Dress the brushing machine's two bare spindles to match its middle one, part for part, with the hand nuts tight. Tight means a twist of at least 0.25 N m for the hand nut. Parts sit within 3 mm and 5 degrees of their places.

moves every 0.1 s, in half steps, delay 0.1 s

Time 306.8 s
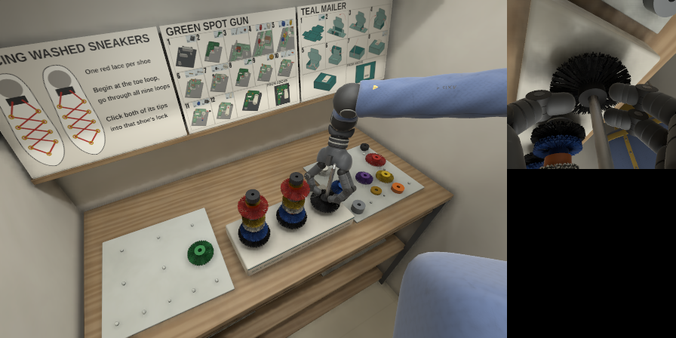C543 R554662388486591460576484437035t500470658i515529661m485527659e643548346

hold
Ri500500499
hold
hold
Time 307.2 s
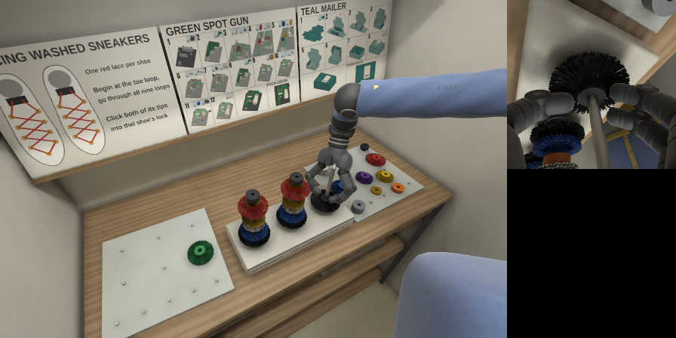C543 R554661388486591460576484437037t500469658i515529660m485529660e643548346

R507490511
R520482525
R536488539508500498500
R546502549517500494500
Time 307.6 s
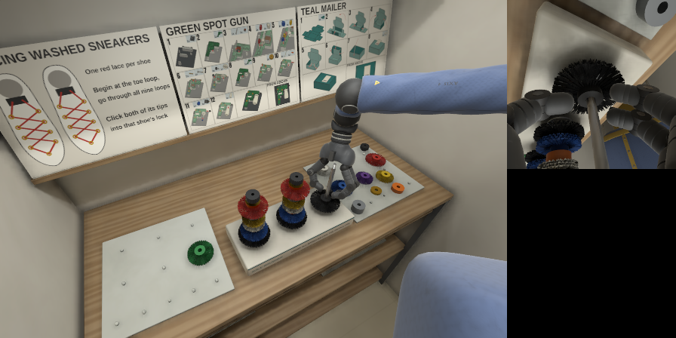C543 R557659392486591461576485437037t500469658i515529660m485529660e642546345

R548512550525500489500
R544518548530500487500
R542522547533500486500e517484478
R542526547533500486500
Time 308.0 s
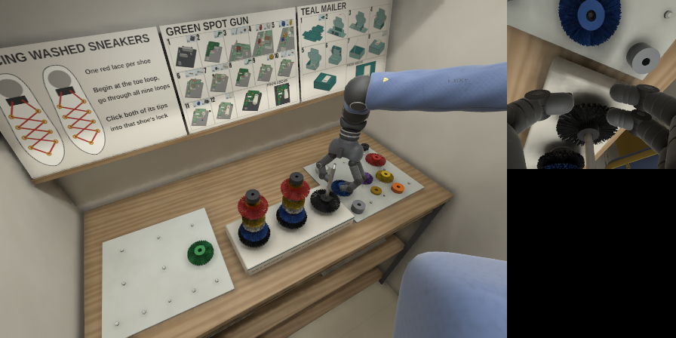C543 R567662403492597478575492435037t500469658i515529660m485529660e644544342

R542528547532500488500
R542530544528500491500
R535528536517500494500
R524522530
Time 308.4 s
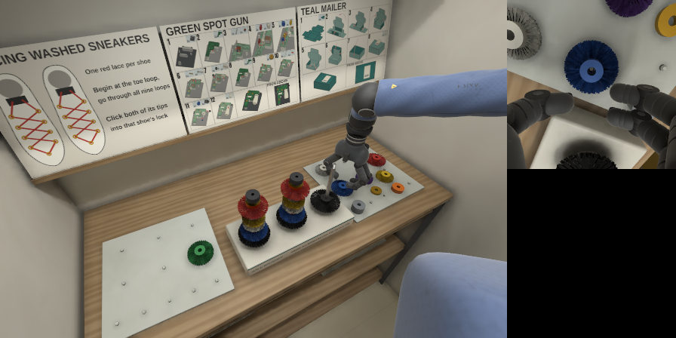C543 R577668414499600498575500434037t500469658i515529660m485529660e648543339

R512512519504500498500
hold
hold
hold
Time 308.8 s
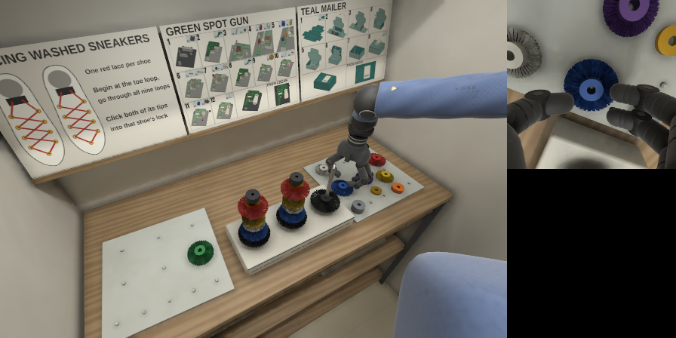C543 R579670417500600500575500434037t500469658i515529660m485529660e648545340

R497516498
R496532500
R497540501
R498534499e514528512
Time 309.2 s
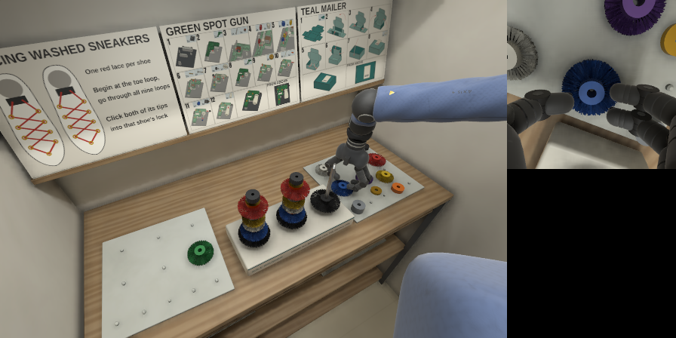C543 R579675417500600500575500434037t500469658i515529660m485529660e649547342

R499526497e521532512
R498516499e520528509
Re511516504
R498502499
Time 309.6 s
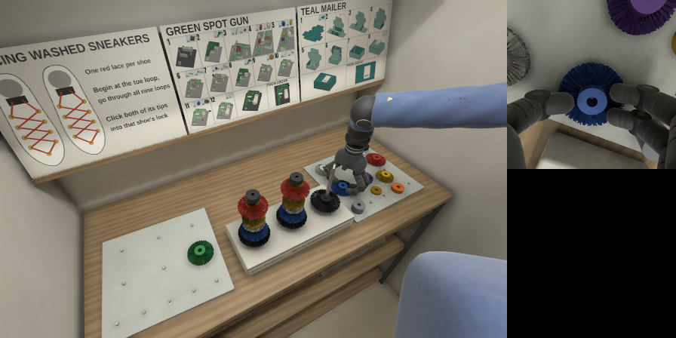C543 R579680417500600500575500434037t500469658i515529660m485529660e651553345

R498500499
hold
Rt500504500i500496500m500496500
Rt500505500
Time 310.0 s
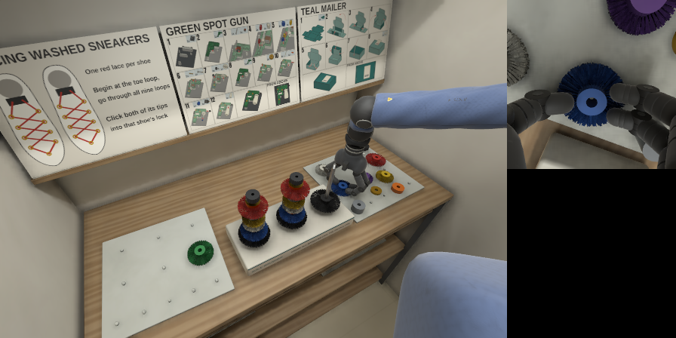C543 R579680417500600500575500434037t500469658i515529660m485529660e651553345

Ri500496500m500496500
Rt500503501i500496501m500496501
Rt500502501i500496501m500496501
Rt500497500i500495500m500495500
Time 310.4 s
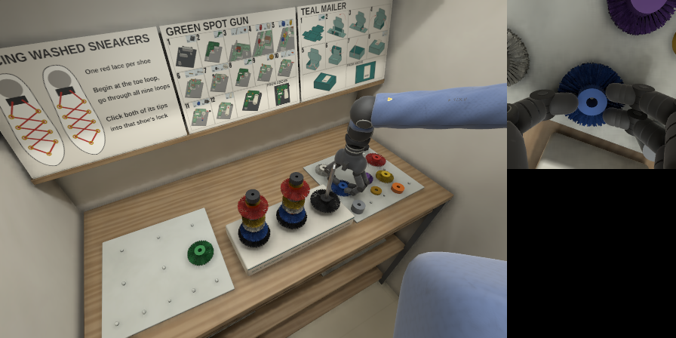C543 R579680417500600500575500434027t500474659i515524660m485524660e651553345

Ri500495500m500495500
Ri500498500m500495500
Ri500501500m500495500
Rt500503500i500499500m500499500
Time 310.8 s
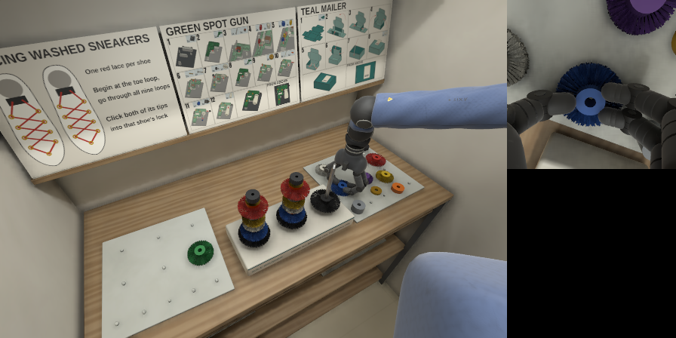C543 R579680417500600500575500434026t500471658i515520660m485518660e651553345

Rt500505499i500497499m500499499
Rt500507498i500495498m500497498
Rt500505498m500497498
Rt500505498m500495498
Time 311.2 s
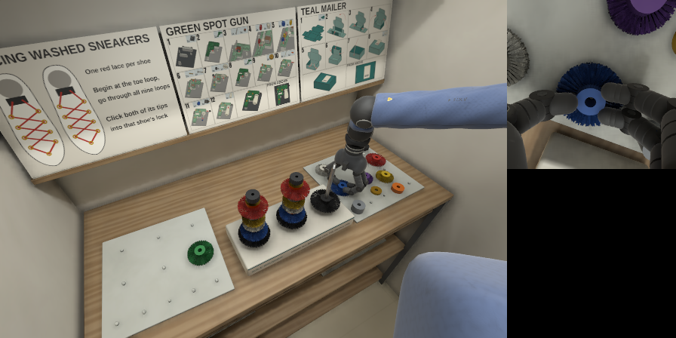C543 R579680417500600500575500434023t500474658i515520660m485518660e651553345

Ri500495498
hold
hold
R498482499t500505498
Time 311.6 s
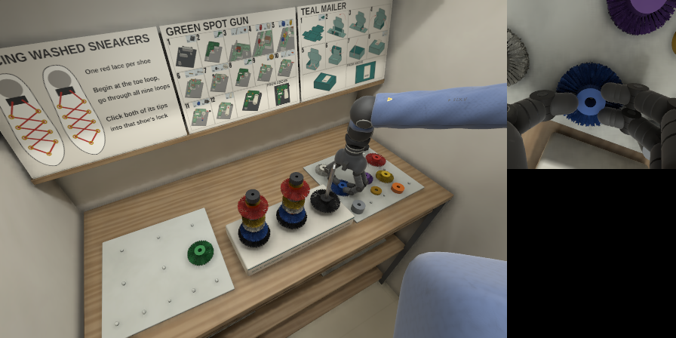C543 R579680417500600500575500434023t500474658i515519660m485518660e651553345

R498460499
R497436498
R495420497t500506498
R492404493e492448466
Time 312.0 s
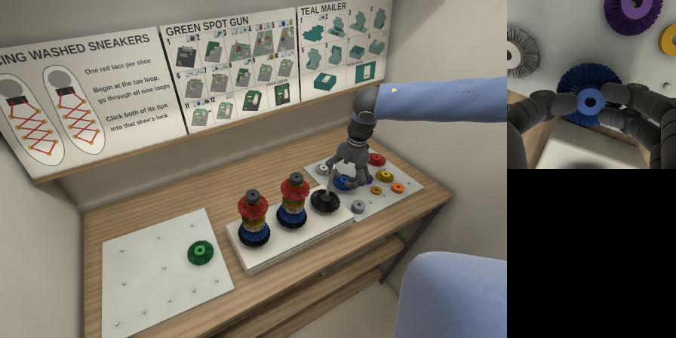C543 R579670417500600501575500434022t500474658i515519660m485518660e651549342

R492398491i500494498m500494497e487444463
R488396489t500506498e487446463
R485398487e486450464
R481400480i500494497e484450463
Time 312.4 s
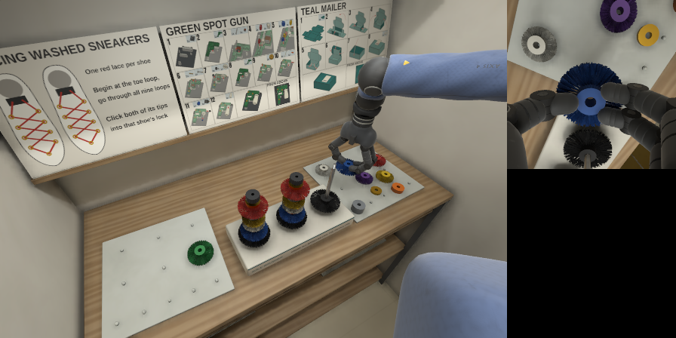C543 R577648415500600501575501434022t500474658i515519661m485518660e649538335

R475404475e480450461
R469408466e480452461
R461414460e471440454
R452428447e466436446
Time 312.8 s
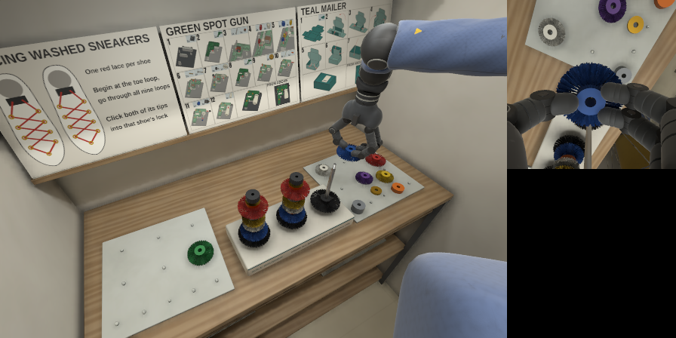C543 R572627409500600501575501434022t500474658i515519661m485518660e645527326

R443444438e475450454
R440470432e492474470
R441490434e500488484
R450502446e504498493
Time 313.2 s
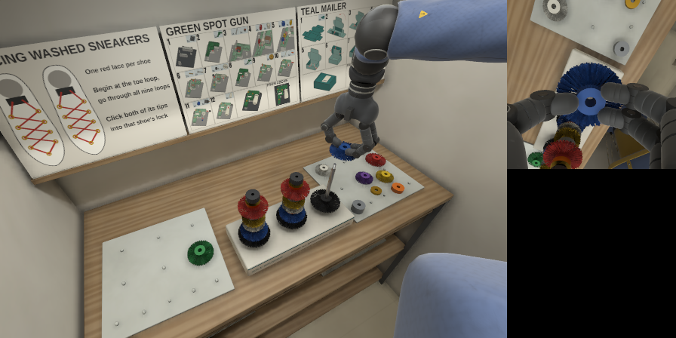C543 R561617395501600501575500434022t500474658i515519661m485518660e639516317

R463508460e505502498
R480508479e506504501
Re507502499
hold
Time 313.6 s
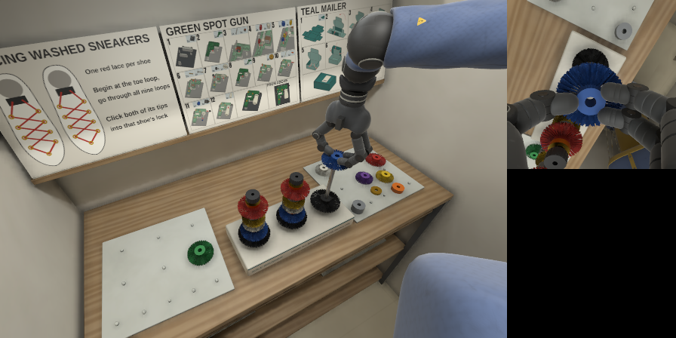C543 R554618387501600501575500434022t500474658i515519661m485518660e639516316

hold
hold
hold
R497502501
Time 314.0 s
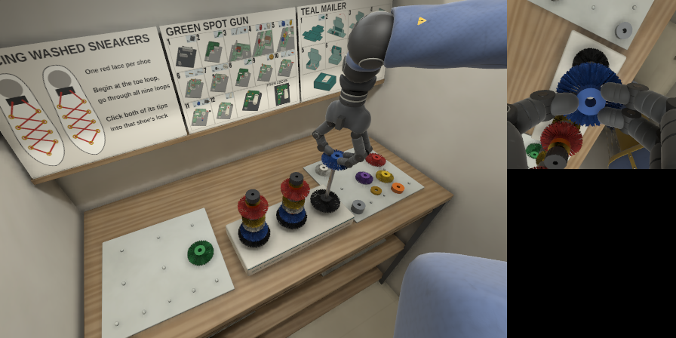C543 R555618388500600500575500434022t500474658i515519661m485518660e639516316

hold
R497502501
hold
hold
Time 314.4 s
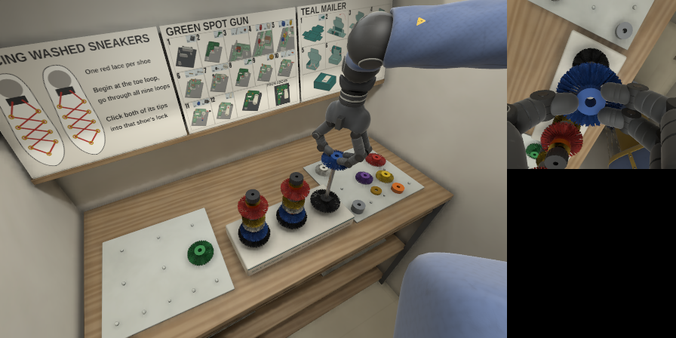C543 R554618388500600500575500434022t500474658i515519661m485518660e639516317

R498504499499500497500
R497510498498500495500
R496516500498500495500
R497522501
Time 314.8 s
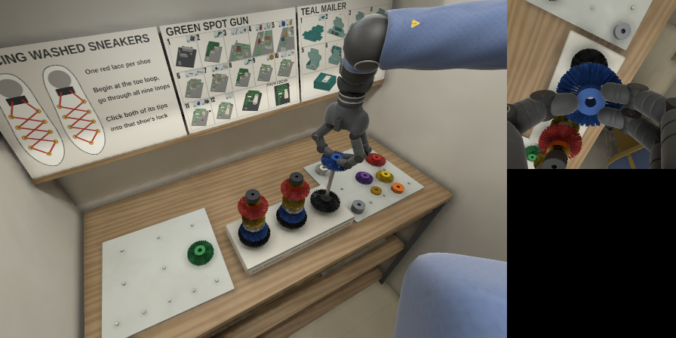C543 R554619388503600500575498434022t500474658i515519661m485518660e637516317

R498530499
R498536499497500501500
R497542501484500507500
R498548503473500512500
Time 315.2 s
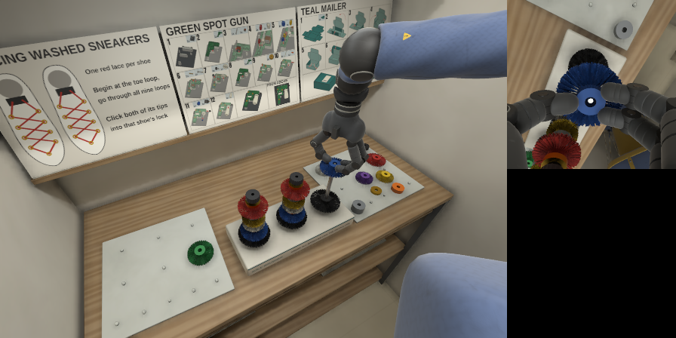C543 R554626387503600497575496434022t500474658i515519660m485518660e637518321

R498554503466500515500e514550549
R497556501465500517500
R497558501465500517500
R497560501466500515500
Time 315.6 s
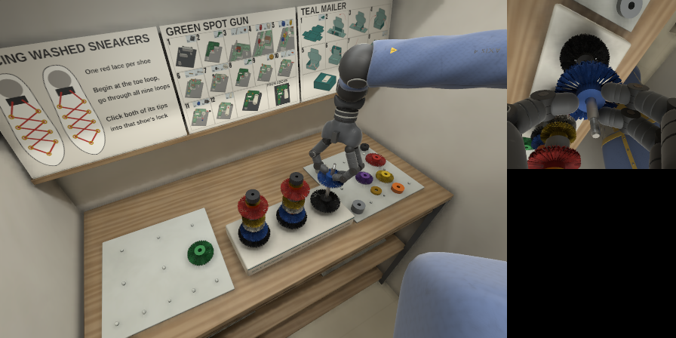C543 R554637388492596473576488436022t500475658i515520660m485518660e640529331

R496560500479500509500
R497560498
R497554498
R497548498
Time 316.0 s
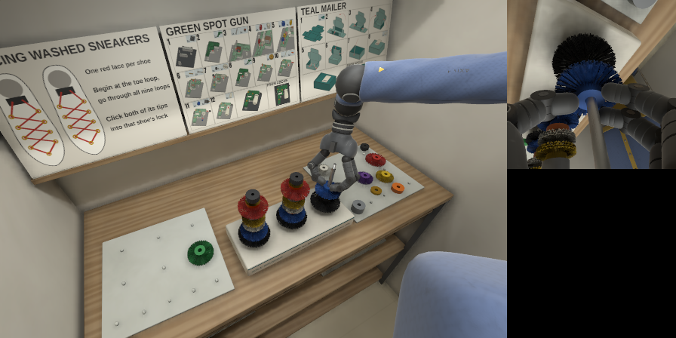C543 R554650388487591461577484438022t500475659i515520660m485518661e641540341

R497536498500500500500
R497524498
Rt500506498i500492497
hold
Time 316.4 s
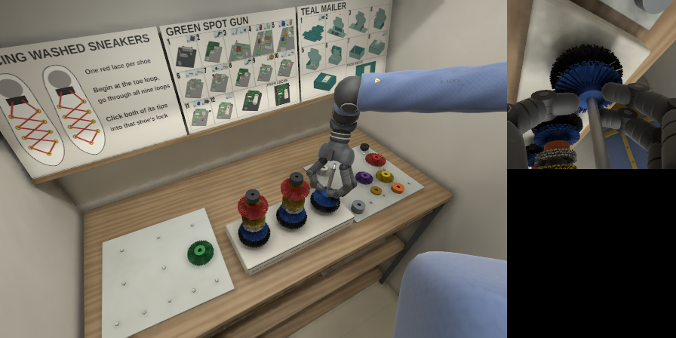C543 R554657388487591460577484438019t500475658i515520660m485513658e642545344

hold
Rt500503499i500495498m500499500
R497498498t500500499i500499500m500499500
Rt500498500i500502500m500502500
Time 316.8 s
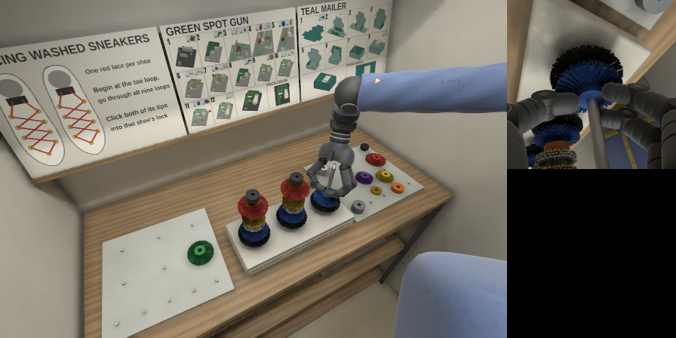C543 R554657388487591460577484438019t500475659i515520661m485513658e642545344

Rt500497500i500503500m500503500
R497498498t500495501i500505500m500505500
Rt500492501i500508500m500512501
Rt500491500i500511499m500516501
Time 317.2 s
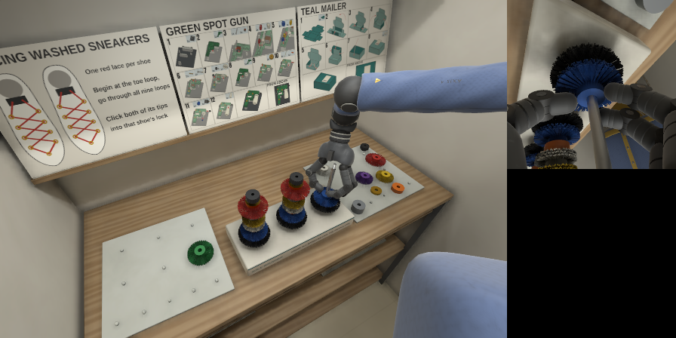C543 R554656388487591460577484438026t500472659i515524661m485517658e642545344

Rt500494499m500514501
R499500497t500498499m500509501
Ri500502500
hold
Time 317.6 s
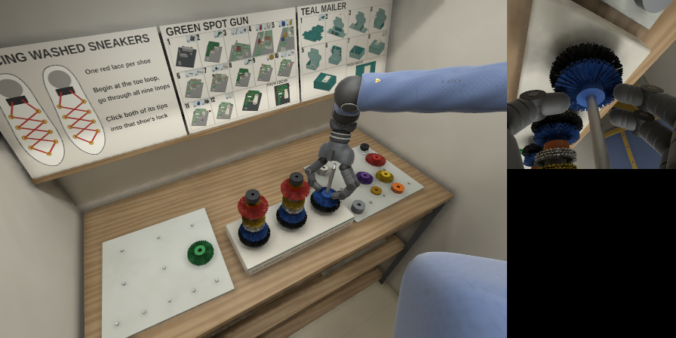C543 R554656387487591460577484438045t500465658i515533660m485532659e642545344

hold
R511490509
R530484519
R555490529503498499500
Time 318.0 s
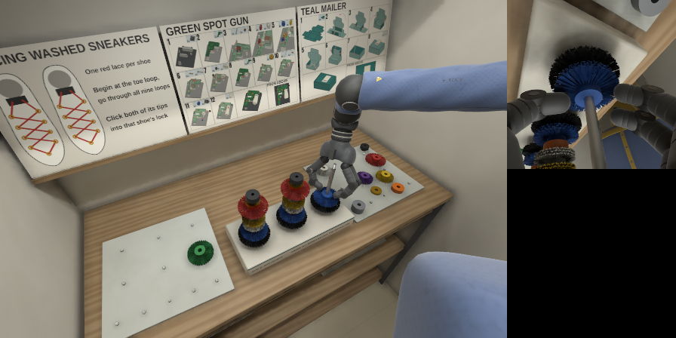C543 R556655389487591460577484438046t500465658i515533660m485533660e642544343

R575504533507494499500e516482477
R587512533512490500500e526482471
R591514531517488498500
R593518530521486496500
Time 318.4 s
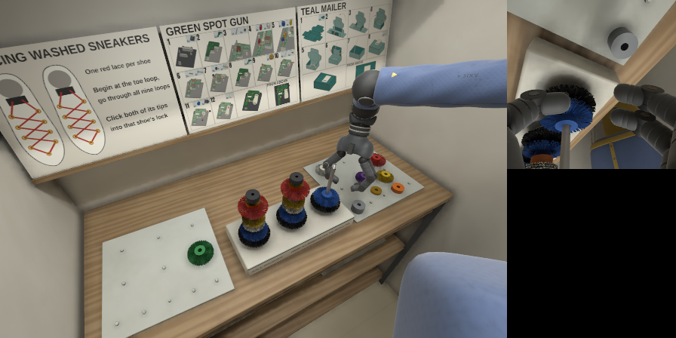C543 R573656396488593465580488441046t500465658i515533660m485533660e646541339

R592522529523486497500e556506470
R593522527523486497500e569520472
R595524524521484496500e563518469
R592524524520484493500e555512467
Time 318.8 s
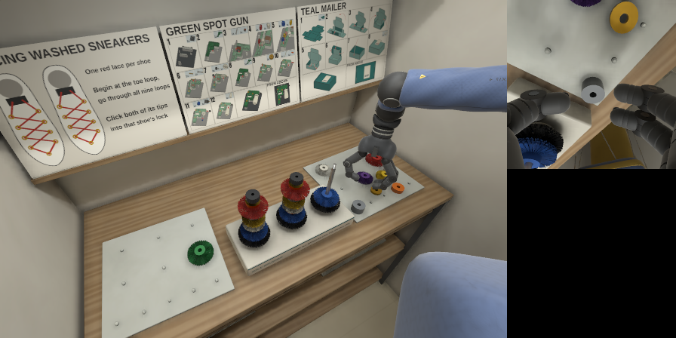C543 R594661403492597479586496449046t500465658i515533660m485533660e657542333

R592524524520486493500e565528470
R594524525522486494500e569532468
R594526525520486493500
R587524524517486494500e557532472
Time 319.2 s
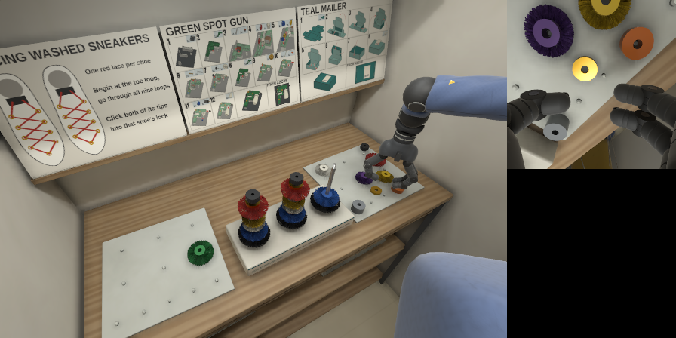C543 R615666410497600493591500458046t500465658i515533660m485533660e670547327

R581522523512490495500e557544480
R567520520506496497500e542536487
R546514517
R523506508
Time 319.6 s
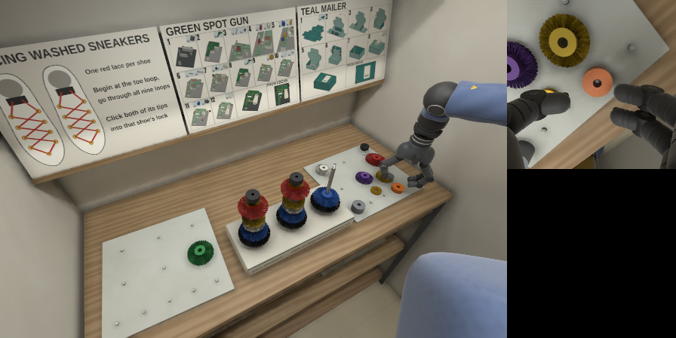C543 R631670415499600499593501463046t500465658i515533660m485533660e681554323

hold
hold
R498500499501500498500
R498504499
